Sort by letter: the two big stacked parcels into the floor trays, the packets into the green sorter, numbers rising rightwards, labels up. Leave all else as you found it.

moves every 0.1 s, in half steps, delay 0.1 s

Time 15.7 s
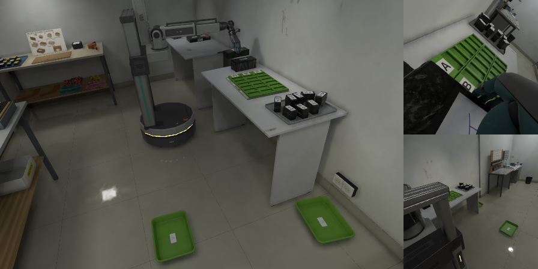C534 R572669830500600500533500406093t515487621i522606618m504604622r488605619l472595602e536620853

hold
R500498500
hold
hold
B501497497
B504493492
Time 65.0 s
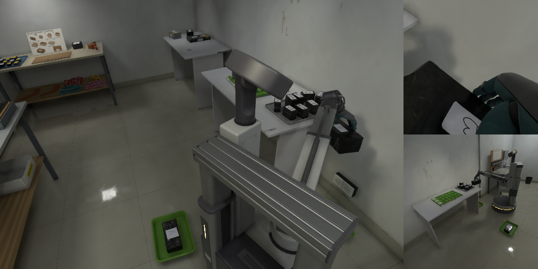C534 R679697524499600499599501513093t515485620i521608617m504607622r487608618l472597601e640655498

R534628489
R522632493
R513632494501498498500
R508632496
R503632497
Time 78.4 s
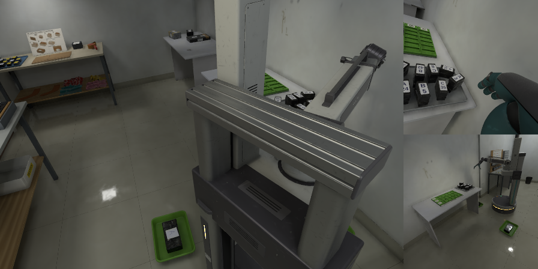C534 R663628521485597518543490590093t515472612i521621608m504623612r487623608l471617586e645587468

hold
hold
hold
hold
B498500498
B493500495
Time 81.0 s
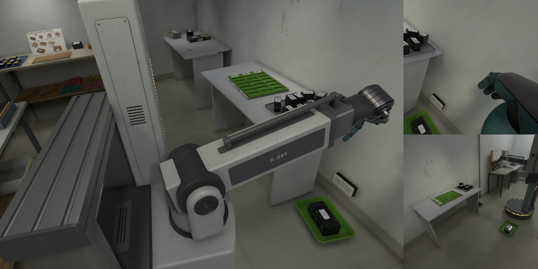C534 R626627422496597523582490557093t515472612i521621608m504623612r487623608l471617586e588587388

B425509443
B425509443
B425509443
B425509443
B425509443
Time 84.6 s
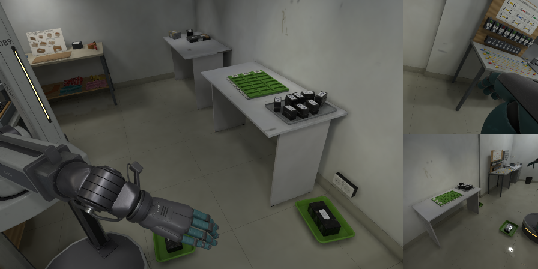C534 R482627337514597519597490478093t515472612i521621608m504623612r487623608l471617586e426587343

B474512490
B470514488
B465517487
B460519485
B457521483
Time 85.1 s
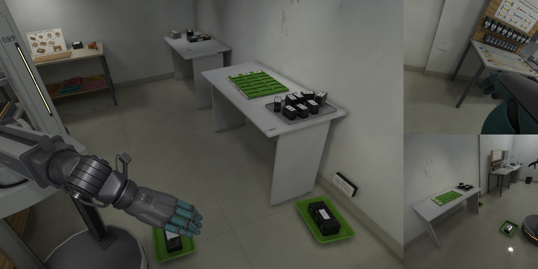C534 R472627345515597518596490474093t515472612i521621608m504623612r487623608l471617586e417587354

B453523482
B449525481
B446526479
B444527478
B441529477
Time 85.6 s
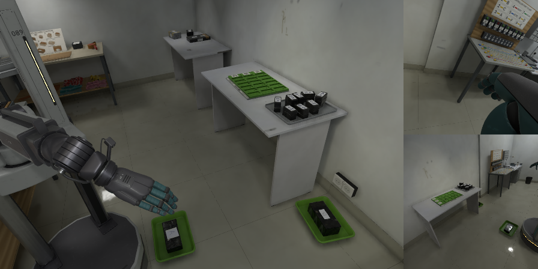C534 R455627362516597517594490467093t515472612i521621608m504623612r487623608l471617586e401587374

B439530477
B437531476
B436531475
B435532475
B435532475
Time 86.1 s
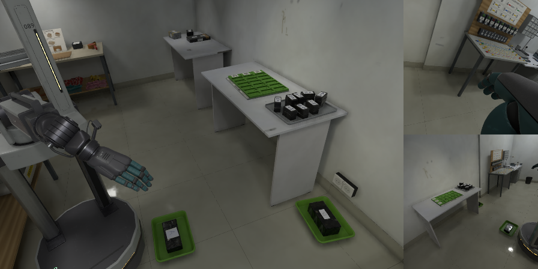C534 R436627385518597516591490459093t515472612i521621608m504623612r487623608l471617586e383587401

B435532474
B435532475
B436531475
B437531476
B438530476
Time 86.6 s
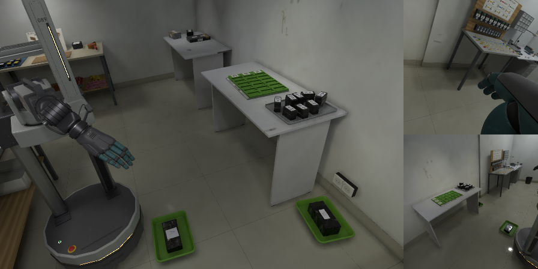C534 R418627411519597514586490450093t515472612i521621608m504623612r487623608l471617586e367587432

B440529477
B443528478
B446526479
B449525480
B452523482
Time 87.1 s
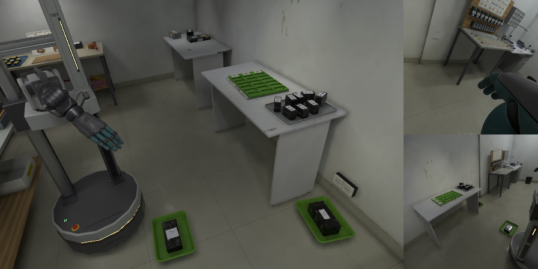C534 R404627435520597512582490443093t515472612i521621608m504623612r487623608l471617586e355587461

B456521483
B460519484
B464517486
B468515488
B473513490
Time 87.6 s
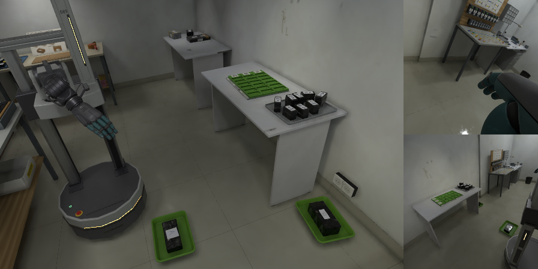C534 R395627454521597511578490438093t515472612i521621608m504623612r487623608l471617586e347587482

B478511492
B483508493
B488506495
B493503497
B498502501
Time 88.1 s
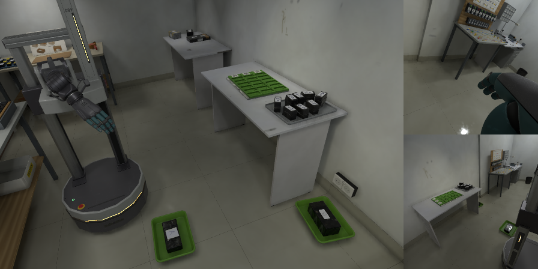C534 R391627463521597510576490436093t515472612i521621608m504623612r487623608l471617586e344587493

B501507507
B503515516
B504525525
B505534534
B506542543
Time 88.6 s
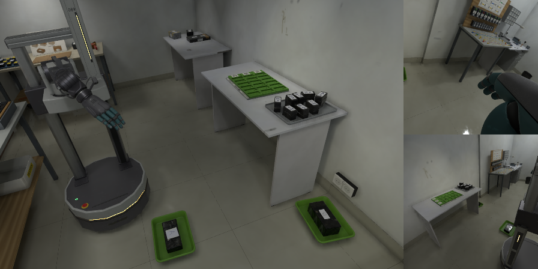C534 R402627469521597511579490439093t515472612i521621608m504623612r487623608l471617586e355587498

B506549551
B507555557
B507560562
B508565566
B508568569
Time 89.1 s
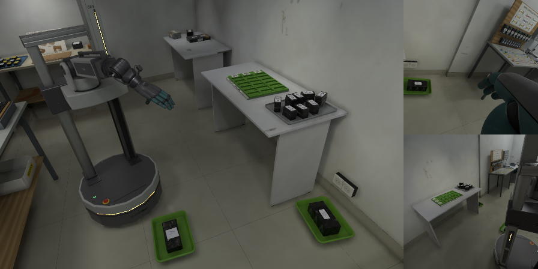C534 R450627504518597515589490456093t515472612i521621608m504623612r487623608l471617586e398587522

B508569570
B508569571
B508568570
B507566568
B507562563
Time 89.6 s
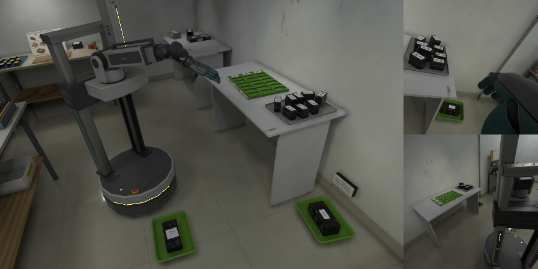C534 R503627564513597519598490481093t515472612i521621608m504623612r487623608l471617586e447587568

B507557559
B507552553
B506545546
B505536537
B504527529
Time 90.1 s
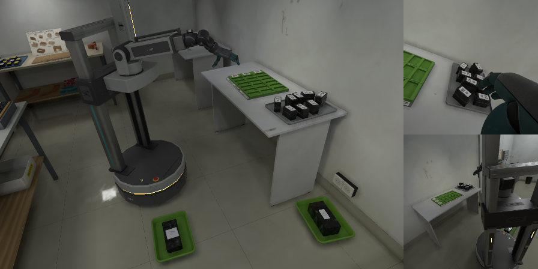C534 R532627622509597521600490502093t515472612i521621608m504623612r487623608l471617586e476587613

B503519520
B501510510
hold
hold
hold
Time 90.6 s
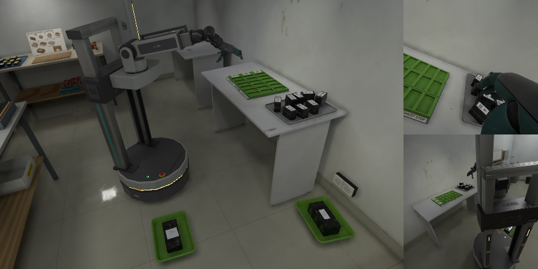C534 R538627640508597522599490508093t515472612i521621608m504623612r487623608l471617586e483587628

hold
hold
B506501500
B515502500
B524504501
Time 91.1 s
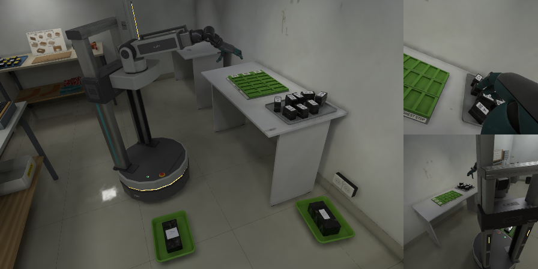C534 R538627639508597522599490508093t515472612i521621608m504623612r487623608l471617586e484587628

B533506501
B541507501
B549508500
B555509500
B559509501
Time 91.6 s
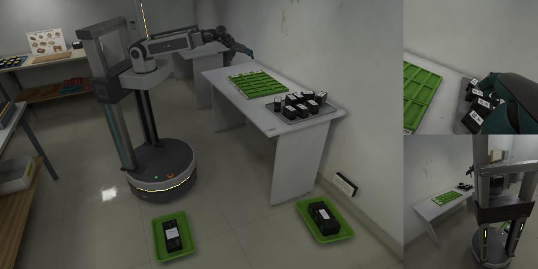C534 R560627635508597522599490508093t515472612i521621608m504623612r487623608l471617586e509587623

B563510501
B565511501
B566511501
B565510501
B561510501
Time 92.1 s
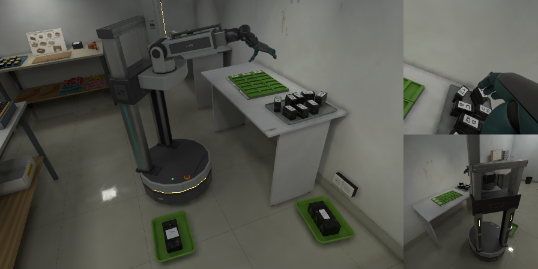C534 R591627629508597522599490508093t515472612i521621608m504623612r487623608l471617586e537587617

B557509501
B552508501
B545507501
B537506500
B528505500
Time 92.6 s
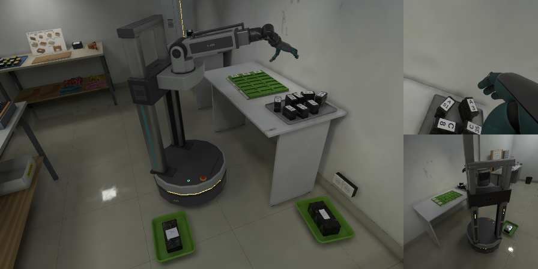C534 R621627623507597522599490509093t515472612i521621608m504623612r487623608l471617586e566587612

B519504500
B509502500
hold
hold
R499500497
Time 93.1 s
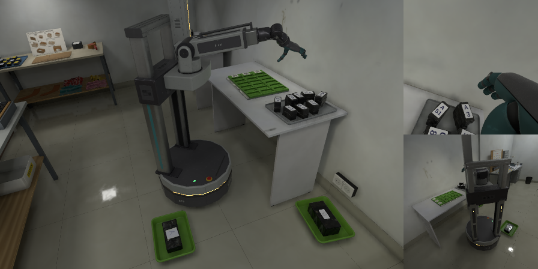C534 R629627622508597522599490509093t515472612i521621608m504623612r487623608l471617586e575587610

R503514499e500514500
R503530499e500530500
R501544498e500544500
R499548497e499548497
R501546498e500546500
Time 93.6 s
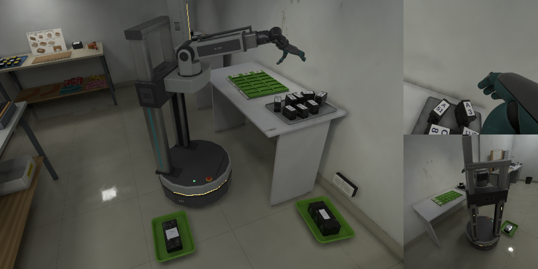C534 R629635622508597522599490509093t515472612i521621608m504623612r487623608l471617586e575595610

R501534496e500536500
R501518496
R501506498
R501500498
hold
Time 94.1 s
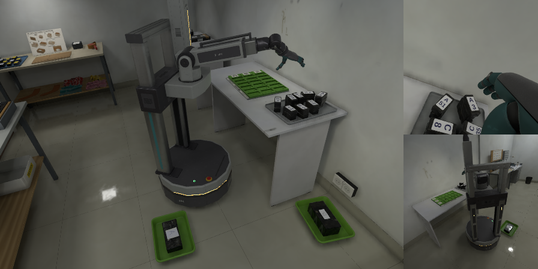C534 R629641622508597522599490509093t515472612i521621608m504623612r487623608l471617586e575600610

hold
R520512497499496502500t500501502i500499501m500497502r500496502l501497503
R542526496497490501500t500507504i500495504m500493505r500493505l501494505
R563542495493482502500t500510505i500492506m500490506r500490507l501492508
R580554494491474501500t500511505i500489507m500489507r500489507l500491508
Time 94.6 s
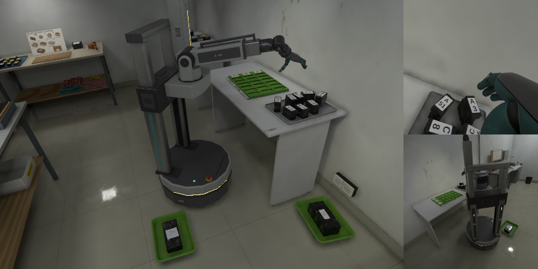C534 R635644621506598521599491514093t515475615i521618610m504618615r487618611l471613589e580602609

R593562495489468500500i500489507m500495503r500494504
R599564495489464500500t500505502i500496503m500496503r500495503l500496503
R602566494487462500500t500503501i500496502m500496502r500497502l500497502
R602566494485462499500t500501501i500499500m500499500
R601566495486464497500t500501499i500494502m500497501
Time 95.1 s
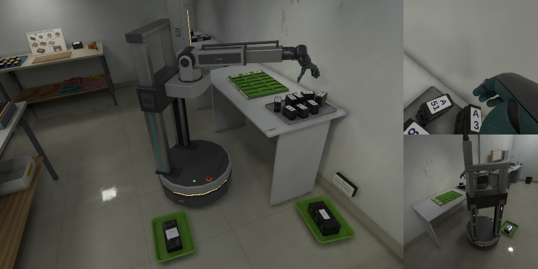C534 R661662620499599510589496546093t515486620i521607617m504608621r487608618l471604597e611613604

R598566494489464496500t500498499i500499501m500499501
R589562495491470497500t500502501
R576554495492476497500t500506502m500501500
R553544495495486496500t500501500m500499500
R529532495499494497500t500500501
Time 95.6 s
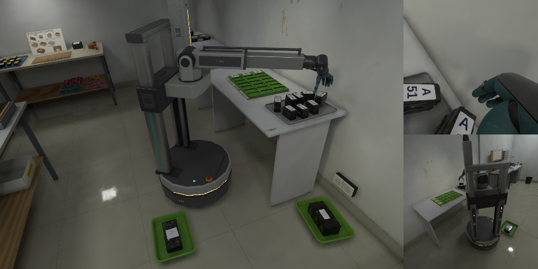C534 R686679618499600500572500569093t515490621i521605618m504607622r487607618l471603597e644628601

R511516498t500498500m500499500
R503504499
hold
hold
hold
hold
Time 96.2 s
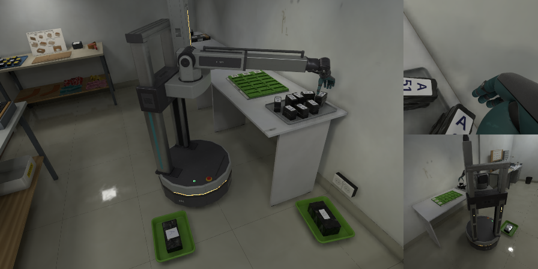C534 R687681618500600500572500570093t515488621i521605618m504606622r487607618l471603597e646630601

hold
R501498498
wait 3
R498518499498500499500
R496536501
R496538501
R498530499
R501520498
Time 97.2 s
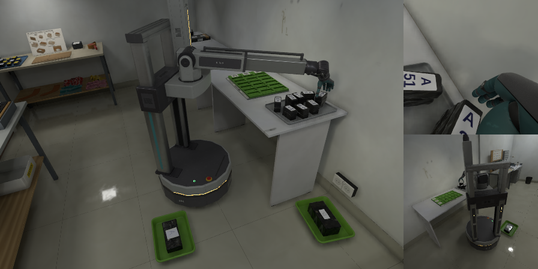C534 R687687618500600499572500570093t515488621i521605618m504606622r487607618l471603597e645635601

R501506498
hold
hold
Rt500502501i500498501m500500501r500498501l500499501
Rt500505501i500495502m500496501r500495501l500496502
Rt500509501i500492503m500493501r500491501l501494504
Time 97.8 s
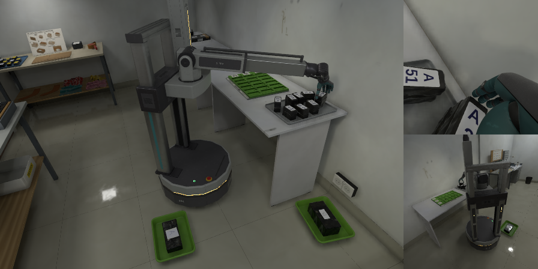C534 R687689619500600499572500570093t515488621i521605618m504607622r487607619l471603597e645637601

Rt500511500i500491503m500490501l501492504
Rt500505500i500496501m500494500l500495503
Rt500498500i500501500m500495500r500496500l500497502
Rt500504501i500498501m499500500r500495500
Rt500510501i500495501r500496500l500498501
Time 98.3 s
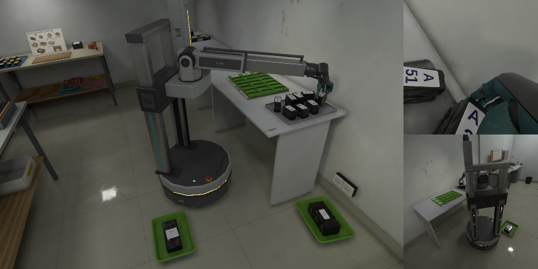C534 R687689618500600500572500570088t515495622i521599620m504598623r487598620l472595602e645637601

Rt500517501i500493502m500499500r501500500
Rm500497500r500499500
R498496499t499514501
R497484501t499513501
R495472509r500497501
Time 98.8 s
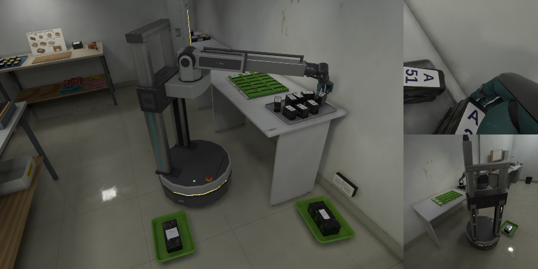C534 R687689619500600499572500570086t515497622i521599621m504598623r487597619l472593603e645637601

R483476536500502500500t500513501
R470488568500504500500
R456496595500506500500
R448498611500508500500r501498500
R443498620500510500500
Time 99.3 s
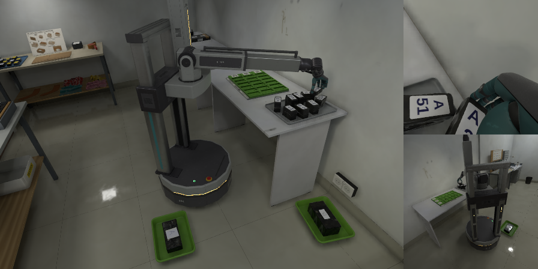C534 R681685632500600499574500568086t515496622i521598621m504598623r487597620l472593603e638633614

R443498620502512501500
R445498620502512501500
R445498620502512501500
R445498620501512498500
R445498620501512498500
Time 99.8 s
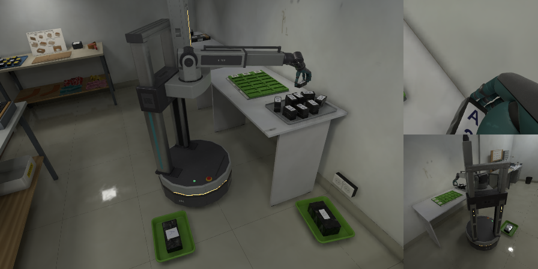C534 R666685665500600500581500559086t515496622i522598621m504598623r488597619l472593603e621633644

R445498619502512501500
R445498619502512501500
R445498620502512501500
R445498619500512500500
R445500619500512500500
